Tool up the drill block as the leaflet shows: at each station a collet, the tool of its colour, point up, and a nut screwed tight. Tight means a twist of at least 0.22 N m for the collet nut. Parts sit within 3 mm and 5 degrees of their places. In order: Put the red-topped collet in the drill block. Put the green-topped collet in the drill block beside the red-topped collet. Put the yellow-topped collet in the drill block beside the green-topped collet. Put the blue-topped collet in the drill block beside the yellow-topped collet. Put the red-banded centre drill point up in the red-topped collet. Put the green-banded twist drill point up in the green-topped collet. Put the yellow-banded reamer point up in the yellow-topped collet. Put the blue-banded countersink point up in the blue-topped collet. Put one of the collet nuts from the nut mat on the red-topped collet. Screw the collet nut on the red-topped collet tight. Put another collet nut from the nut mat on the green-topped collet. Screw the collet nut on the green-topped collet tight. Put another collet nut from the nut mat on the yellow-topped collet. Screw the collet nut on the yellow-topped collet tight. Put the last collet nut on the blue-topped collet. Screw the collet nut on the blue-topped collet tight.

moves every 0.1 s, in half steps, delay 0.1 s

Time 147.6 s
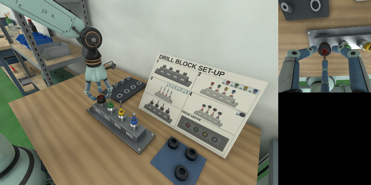C536 R456586371500600500529500404047t500468646i527516647m473516646e395482323

R525438485500476500500t500499500i501501500m499500500
R551458471500460500500
R574478458500446502500i501501500m499501500
R590494451500438502500
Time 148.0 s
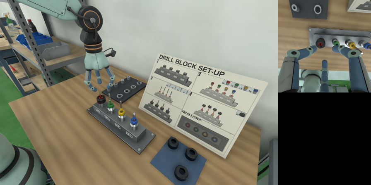C536 R464574366500600500550500413048t500467646i528516647m472516647e396482323

R595502449500434500500t500499500i501500500
R595504447500432498500i501500500m499500500
R593504447500434498500m499500500
R593504447500434498500
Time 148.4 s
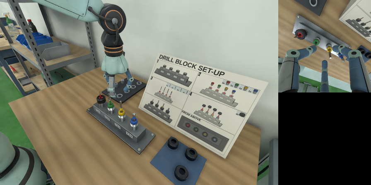C536 R484574354499600500585501447050t500467646i529516647m471517647e409486326

R593506447500434498500t500499500i501501500
R595508445500432498500
R593512447500434498500
R593518447500434498500
